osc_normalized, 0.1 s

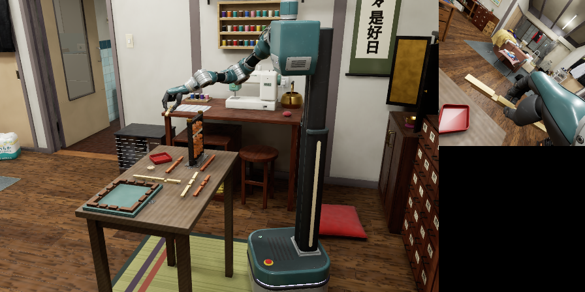R 587 -135 997, 37 1 -93, 93 -6 37, 8, tips 15 34 124, 24 57 125, 7 57 125, -10 43 56, -22 42 51. Base. Camera 477 1582 1440, -7 -93 -35, -100 8 -2

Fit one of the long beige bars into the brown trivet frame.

[0.000, 0.000, 0.000, 0.000, 0.000, 0.000, 1.00, 0.000, 0.000, 0.000, 0.000, 0.000, 0.000, 0.000, 0.000, 0.000, 0.000, 0.000, 0.000, 0.000, 0.000, 0.000, 0.070, 0.152, 0.001]
